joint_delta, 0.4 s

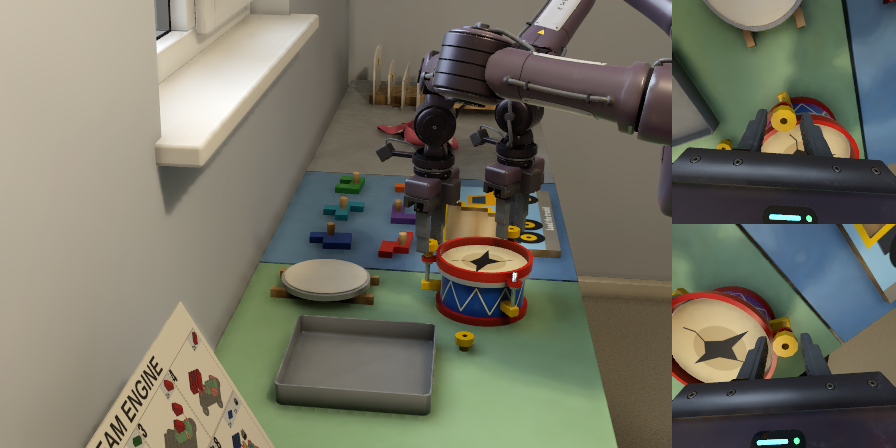R joints 118 35 -132 123 -57 6 -165, 384 -159 115, -1 0 -100, -40 -92 0, 39. L joints 96 0 -108 74 -74 11 154, 495 -44 115, 0 0 -100, -18 -98 0, 39. Torso joints 687. Base. Camera 56 1448 745, 35 -86 -36, -92 -38 1

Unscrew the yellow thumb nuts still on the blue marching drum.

R490510513504487491608500 L511497485505512513394500 B500500500
